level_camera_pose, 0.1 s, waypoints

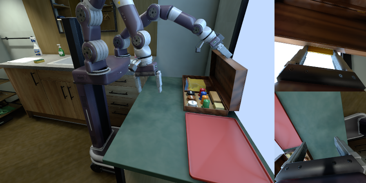R 46 272 555, 15 99 -7, -90 16 41, 92. L 507 166 772, 73 65 -21, 28 0 96, 80. Base. Camera 431, -2 45 89, 100 4 0
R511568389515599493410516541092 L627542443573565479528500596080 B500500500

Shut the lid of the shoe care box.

R512568389 L620542445573566479529499596075
